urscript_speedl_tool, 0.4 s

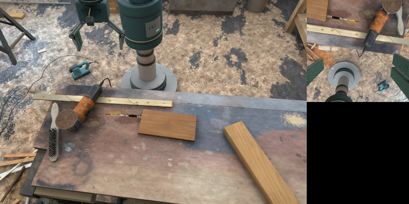R -257 611 702, -8 99 -9, -100 -8 -1, 164. Camera 898, -4 83 56, 100 5 0

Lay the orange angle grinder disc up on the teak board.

speedl(in_tool([0.005, 0.004, 0.006, -0.01, 0.02, -0.15]), a=5)
rq_move(62)
